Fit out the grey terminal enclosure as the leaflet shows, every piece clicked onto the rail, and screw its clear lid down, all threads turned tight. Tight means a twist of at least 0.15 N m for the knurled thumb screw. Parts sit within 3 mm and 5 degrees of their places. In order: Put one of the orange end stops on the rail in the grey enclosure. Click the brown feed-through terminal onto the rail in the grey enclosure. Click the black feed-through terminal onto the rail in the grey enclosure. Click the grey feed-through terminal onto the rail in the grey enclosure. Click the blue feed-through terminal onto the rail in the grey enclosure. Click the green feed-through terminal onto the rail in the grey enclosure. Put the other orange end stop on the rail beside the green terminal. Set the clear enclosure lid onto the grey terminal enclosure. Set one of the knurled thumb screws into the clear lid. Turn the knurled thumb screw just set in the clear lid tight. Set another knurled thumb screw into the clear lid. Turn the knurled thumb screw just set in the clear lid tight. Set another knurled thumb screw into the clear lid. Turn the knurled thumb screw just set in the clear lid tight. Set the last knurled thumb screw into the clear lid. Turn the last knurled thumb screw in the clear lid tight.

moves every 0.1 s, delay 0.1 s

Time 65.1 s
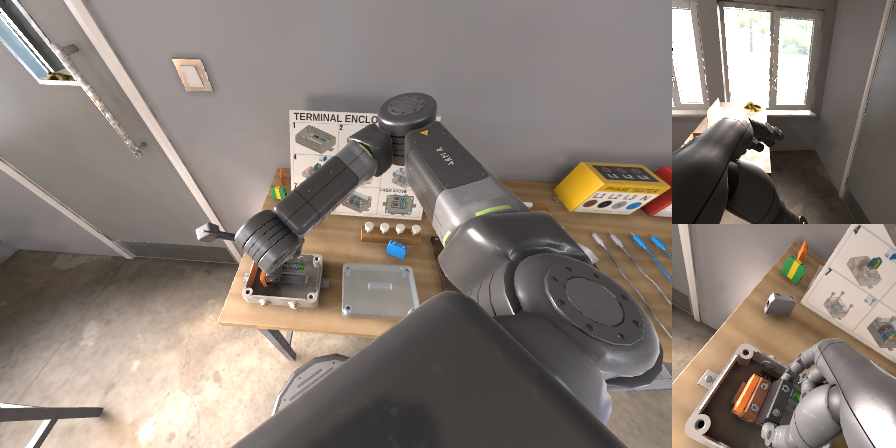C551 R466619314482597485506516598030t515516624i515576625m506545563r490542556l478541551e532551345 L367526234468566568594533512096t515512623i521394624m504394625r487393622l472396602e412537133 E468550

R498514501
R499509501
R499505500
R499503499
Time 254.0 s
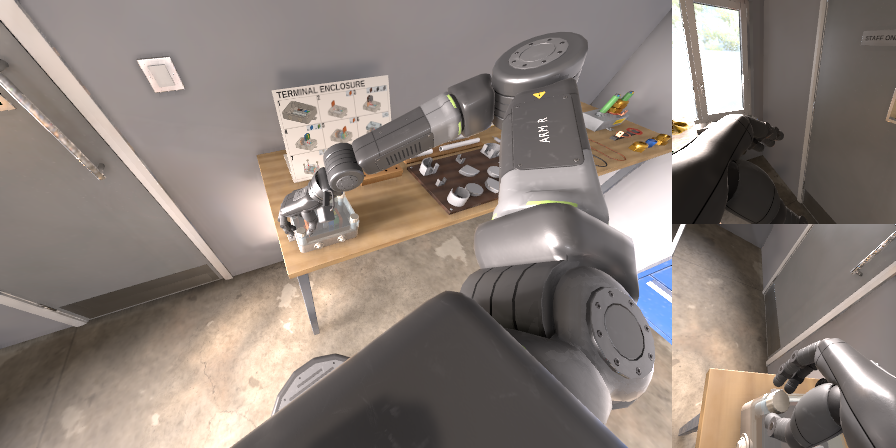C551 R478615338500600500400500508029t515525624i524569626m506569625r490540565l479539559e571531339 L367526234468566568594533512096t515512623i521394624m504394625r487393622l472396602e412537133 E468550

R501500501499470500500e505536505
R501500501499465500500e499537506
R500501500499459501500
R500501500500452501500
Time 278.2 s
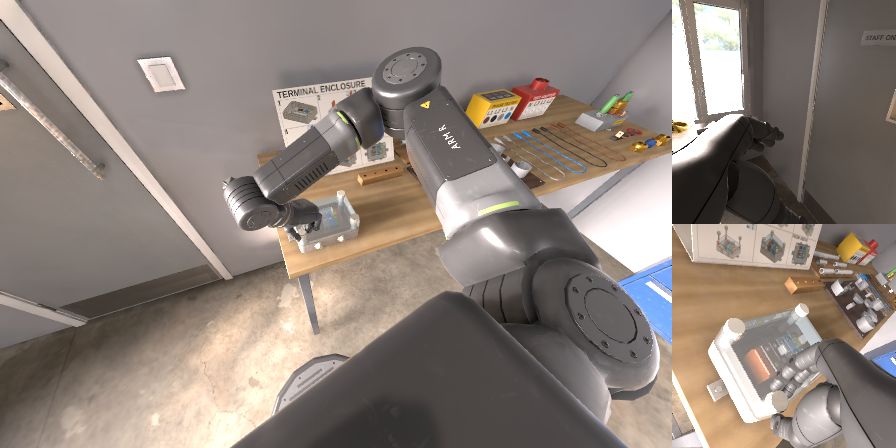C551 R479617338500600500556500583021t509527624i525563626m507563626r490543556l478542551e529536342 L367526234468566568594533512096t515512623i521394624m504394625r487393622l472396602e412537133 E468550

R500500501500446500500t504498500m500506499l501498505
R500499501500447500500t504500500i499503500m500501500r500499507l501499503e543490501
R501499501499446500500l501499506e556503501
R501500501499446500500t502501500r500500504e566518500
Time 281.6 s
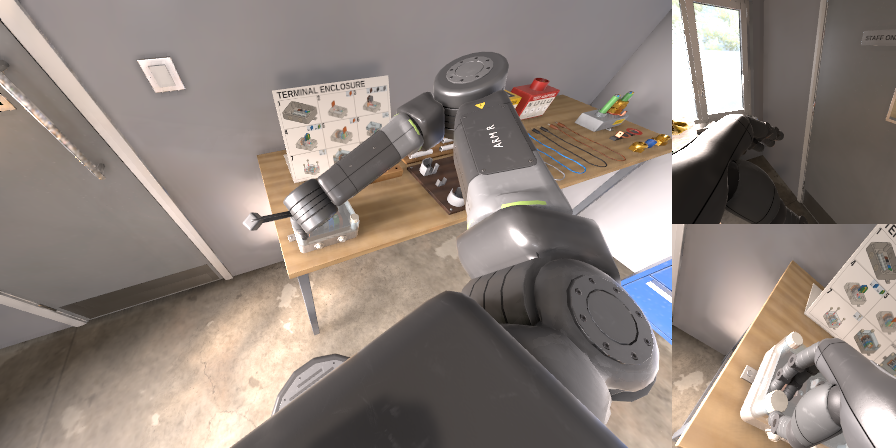C551 R479617338499600500471499596017t512529623i524561625m506560625r490540559l479539554e553537344 L367526234468566568594533512096t515512623i521394624m504394625r487393622l472396602e412537133 E468550

R501500501500517499500r500501498
R501500500500510499500t509523493m499488495r500501498l500501499
R500500500500505500500t510523493i497487495l500501499
hold
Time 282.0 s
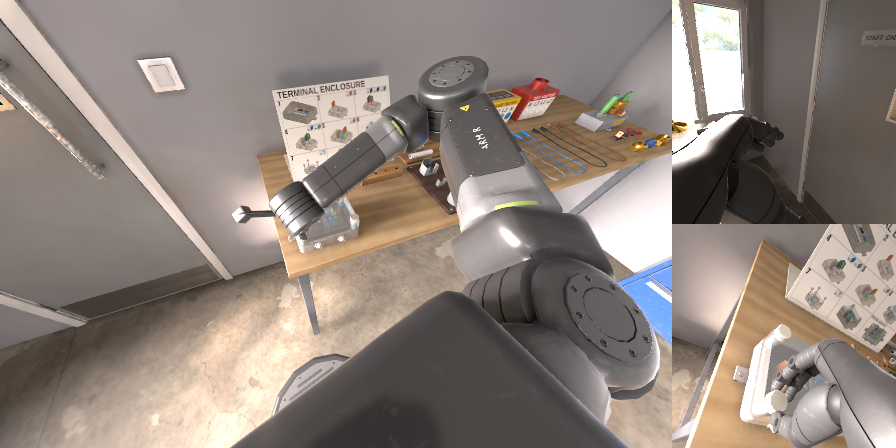C551 R479617338500600500493500600015t510530623i524560626m505559625r490541557l478541552e547539345 L367526234468566568594533512096t515512623i521394624m504394625r487393622l472396602e412537133 E468550

Rt512522492i497486494r499501499
hold
R500500501t509517495i498489496m500492497r500501500
R500499501t503506499i499496499m500497499r501500500
Rt500499500i500501500m500501500
Rt500499500i500501500m500501500r500499500
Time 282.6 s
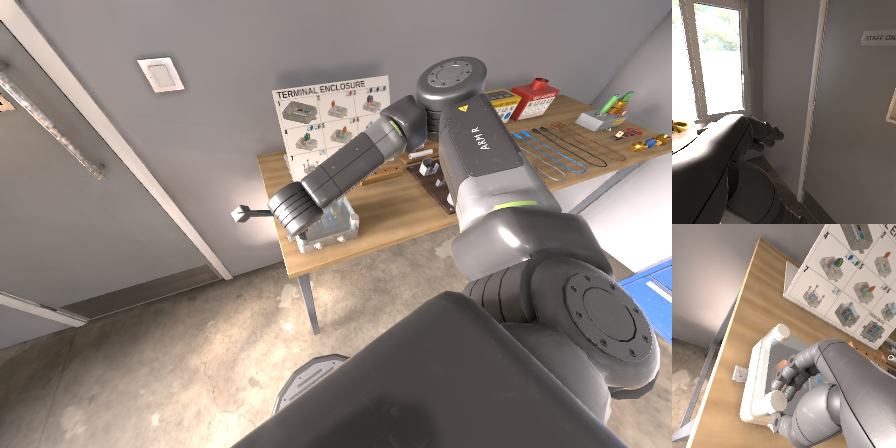C551 R479617338500600500494500600016t510529624i524561626m506559626r490543556l478541551e546539345 L367526234468566568594533512096t515512623i521394624m504394625r487393622l472396602e412537133 E468550

R500499501t500498500i500502500m500502500
R500498501t501498500i499502500m500502500
R500496501t502495500i499507500m500507500r500500501l500499501e499495499
R501485501500498502500t503490500i500511499m500514499r500499502e509488498
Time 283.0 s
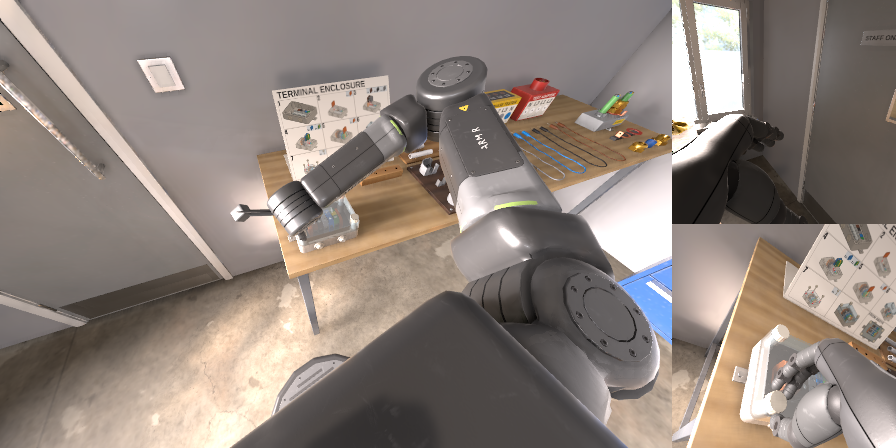C551 R479616338500600500494500600022t510526624i524564626m506562626r490542556l478541551e546539345 L367526234468566568594533512096t515512623i521394624m504394625r487393622l472396602e412537133 E468550

R503471501499494505500t503486501i500515500m500517500r500499506l501498505
R508457503498487511500t503485501i500516500m500517500r500499504l501499504
R514452504496480516500t502491500i500511500r500499503
R520452506494477519500r500500502l500501503
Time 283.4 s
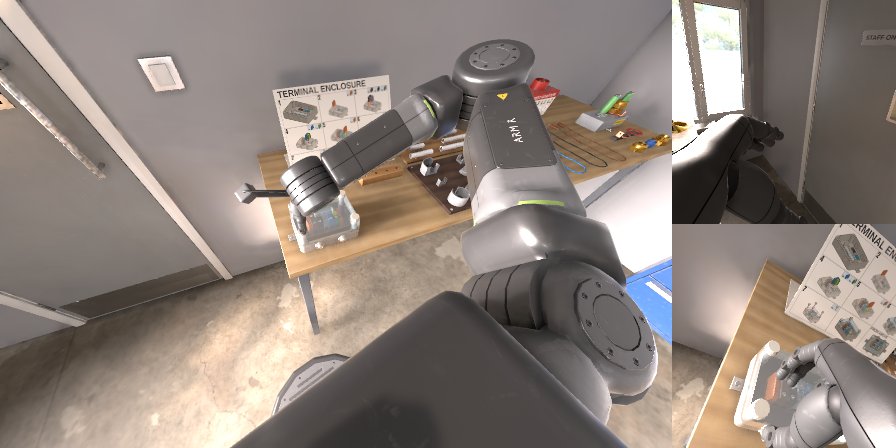C551 R481603338489599498481500598055t514511625i524581626m506581625r490540561l479539555e558533343 L367526234468566568594533512096t515512623i521394624m504394625r487393622l472396602e412537133 E468550

R525458507493477519500t501499500l500500503
R530476509493480518500r500500502
R532495510493483515500r500500502
R521503508496490509500l500500501
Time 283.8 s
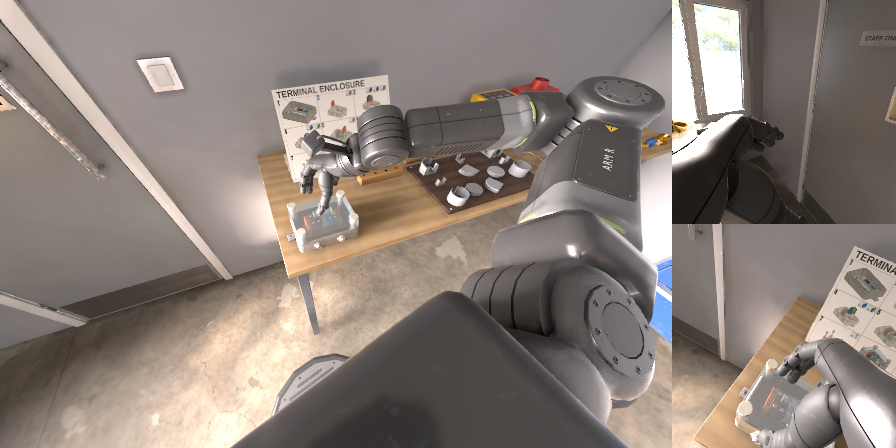C551 R490589340467593482452500588060t515509624i524584625m506584625r491540563l479540558e593540329 L367526234468566568594533512096t515512623i521394624m504394625r487393622l472396602e411537133 E468550

Rr500500502
R499501502500499500500
hold
hold
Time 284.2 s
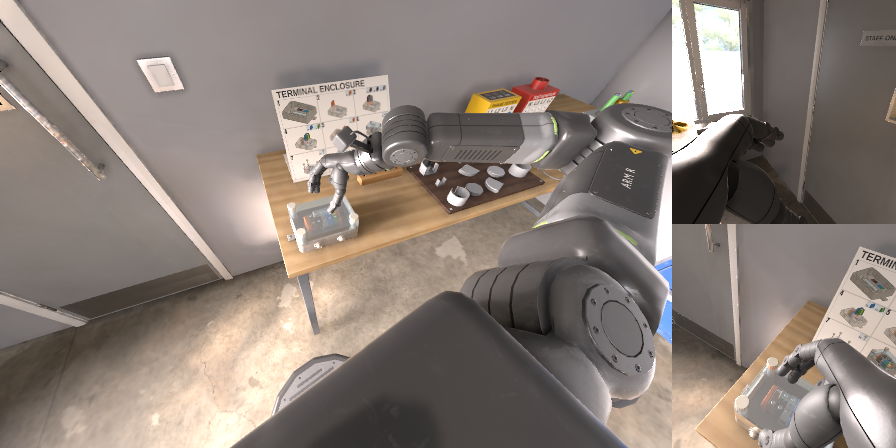C551 R493590341464590478447500585060t515509625i524584625m506584625r491540565l478540559e603545322 L367526234468566568594533512096t515512623i521394624m504394625r487393622l472396602e411537134 E468550

hold
hold
hold
hold
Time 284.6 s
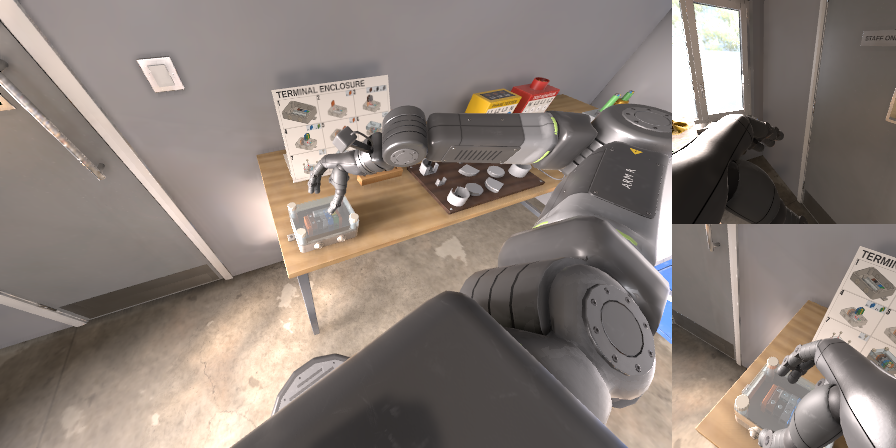C551 R494590341464590478447500585060t515509625i524584625m506584625r491540565l478540559e603545322 L367526234468566568594533512096t515512623i521394624m504394625r487393622l472396602e411537134 E468550

R499500501
hold
hold
hold
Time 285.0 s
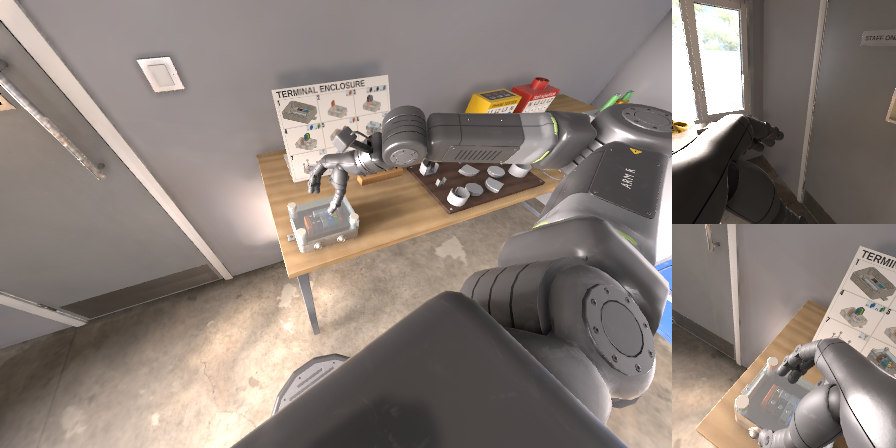C551 R494590341464591478447500585060t515509625i524584625m506584625r491540565l478540559e603545322 L367526234468566568594533512096t515512623i521394624m504394625r487393622l472396602e411537134 E468550

hold
hold
hold
hold
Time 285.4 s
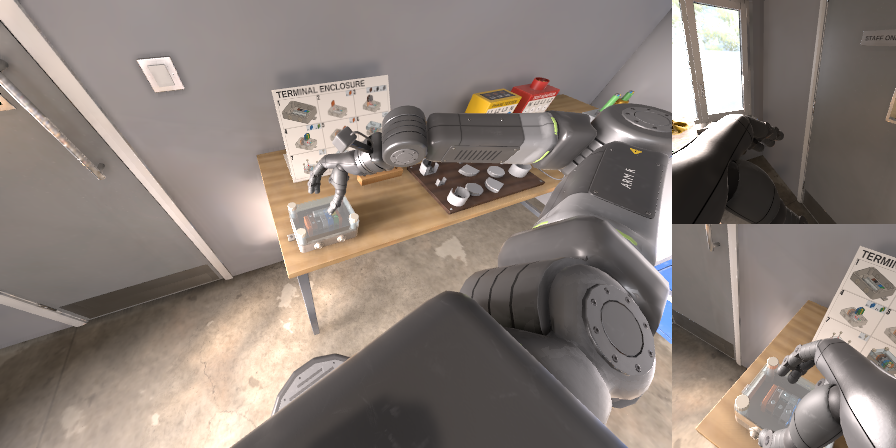C551 R494590341464591478447500585060t515509625i524584625m506584625r491540565l478540559e603545322 L367526234468566568594533512096t515512623i521394624m504394625r487393622l472396602e411537134 E468550

done
